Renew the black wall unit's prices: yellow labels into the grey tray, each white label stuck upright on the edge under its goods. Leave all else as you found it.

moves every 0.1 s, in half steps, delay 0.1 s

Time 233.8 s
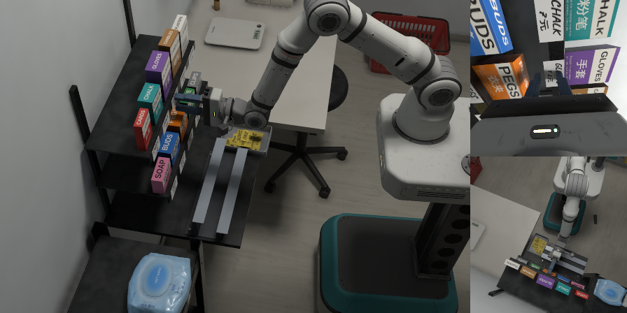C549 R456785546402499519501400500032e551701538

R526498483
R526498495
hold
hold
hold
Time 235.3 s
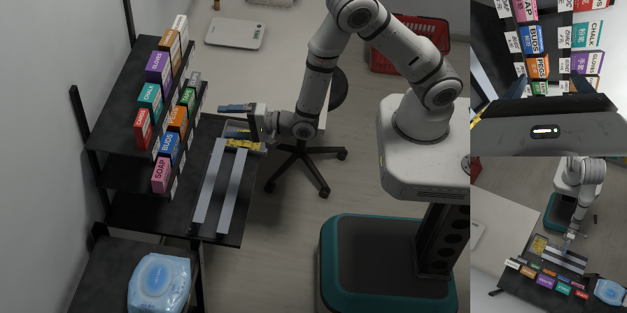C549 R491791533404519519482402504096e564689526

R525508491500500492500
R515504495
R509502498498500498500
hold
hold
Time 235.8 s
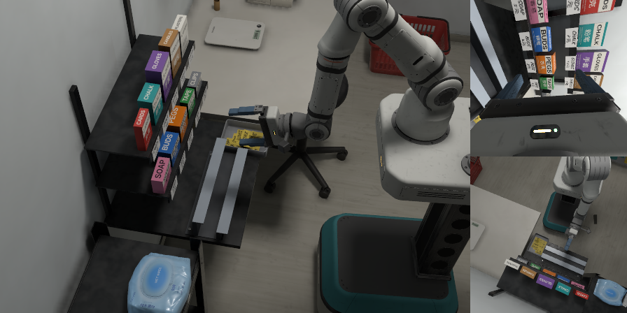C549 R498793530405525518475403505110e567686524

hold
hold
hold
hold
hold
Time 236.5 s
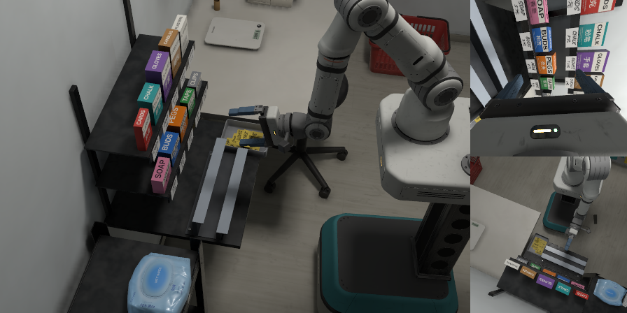C549 R498793530405525518475403505110e567686524

done
